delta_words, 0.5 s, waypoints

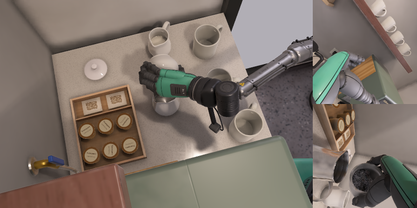R -16 727 331, -23 57 79, -97 -6 -24, 79, tips 16 1 125, 21 93 125, 4 96 125, -13 91 121, -27 89 109. L 365 401 -363, -60 2 80, 80 -1 60, 96, tips 15 12 123, 21 -106 124, 4 -106 125, -13 -107 122, -28 -104 102. Camera 889, -4 95 31, 100 5 0

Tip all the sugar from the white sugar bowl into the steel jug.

R up 1 near 6 tipaway 11 ccw 3 tipleft 1 close 15t500537497i499479500m501488499r501494500l500502500 L right 0
